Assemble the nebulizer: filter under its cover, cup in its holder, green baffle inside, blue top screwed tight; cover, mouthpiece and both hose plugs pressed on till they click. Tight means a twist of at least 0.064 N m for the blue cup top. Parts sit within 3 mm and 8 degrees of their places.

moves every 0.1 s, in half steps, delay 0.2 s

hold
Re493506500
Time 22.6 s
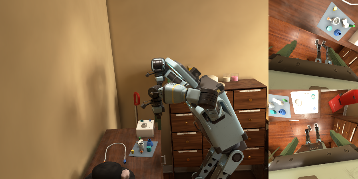C515 R537627714500600499494501600110e552596787 L522651608500600500493500600110e588602571

Re482518497
Re476526496
hold
Re491508496
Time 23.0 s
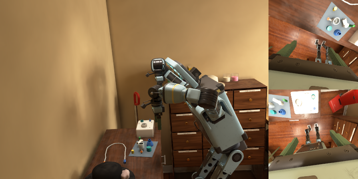C515 R537627714500600499494501600110e549599786 L522651608500600500493500600110e588602571

hold
hold
hold
hold
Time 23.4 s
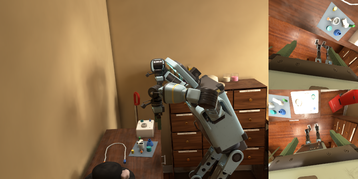C515 R537627714500600499494501600110e548600786 L522651608499600500493500600110e588602571

hold
B499497494
B498491484
B497484472
B495478461
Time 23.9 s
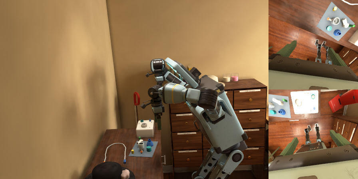C515 R538627716500600500496500600110e550600789 L520651611500600501495499600110e586602573

B494474452
B493470445
B492468440
B491466437
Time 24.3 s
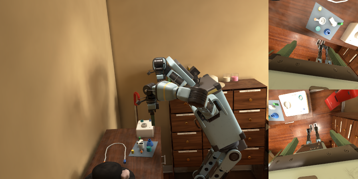C515 R542627736500600499507501600110e566600810 L513651634500600500507500600110e572602591

B491466436
B491466438
B492469443
B493472449
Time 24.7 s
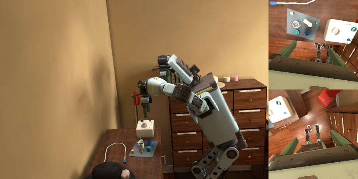C515 R555627767500600499526501597110e592600834 L506651672500600500526500597110e556602618

B494477457
B496482466
B497488477
B499494489
